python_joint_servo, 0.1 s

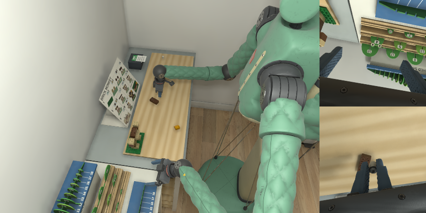R joints 10 21 -23 108 24 -107 22, 627 -201 902, 0 0 -100, -12 99 0, 15. L joints -3 71 -45 128 -13 -49 85, 533 393 950, 77 0 -64, 0 100 0, 110. Torso joints 945. Base. Camera 358 891 2112, 16 -62 -77, -97 -23 -1
right.servo_j([0.166, 0.373, -0.406, 1.886, 0.425, -1.867, 0.390])
right.gripper.move(0.015)
left.servo_j([-0.060, 1.245, -0.783, 2.228, -0.226, -0.861, 1.484])
left.gripper.move(0.110)
torso.move(0.945)
base.move(0.000, 0.000, 0.000)

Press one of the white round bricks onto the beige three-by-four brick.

right.servo_j([0.208, 0.303, -0.460, 1.870, 0.382, -1.903, 0.440])
right.gripper.move(0.000)
